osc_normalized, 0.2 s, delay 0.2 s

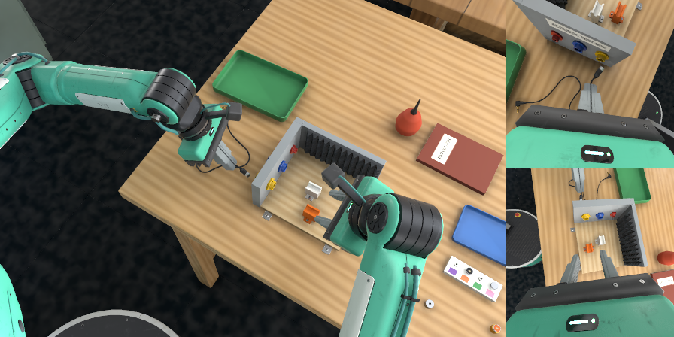R 646 87 142, -13 54 -83, 78 57 25, 40. L 528 277 57, 34 -28 -90, -64 -77 -1, 1. Camera 430 -153 883, 15 43 -89, 93 -37 -2

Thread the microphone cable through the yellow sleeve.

[0.000, 0.000, 0.000, 0.000, 0.000, 0.000, 0.27, 0.033, -0.045, 0.006, 0.023, 0.018, 0.007, 1.00]
